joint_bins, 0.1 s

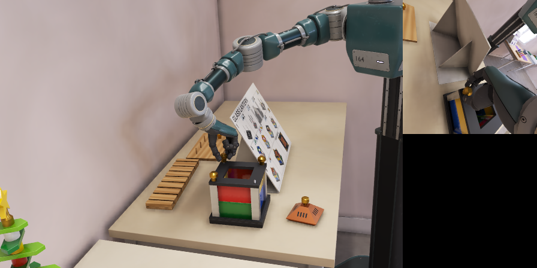R joints 81 15 -102 39 111 -108 -155, 579 -139 162, 0 1 -100, -100 0 0, 17, tips 15 31 124, 24 63 125, 6 62 124, -10 40 63, -21 39 56. Torso joints 817. Base. Camera 1222 891 714, -45 -81 -36, -85 51 -9

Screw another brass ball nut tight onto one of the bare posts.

125 134 136 129 135 133 153 6 128 128 128 128 128 128 128 128 128 128 128 128 128 129 127 128 128 128 128
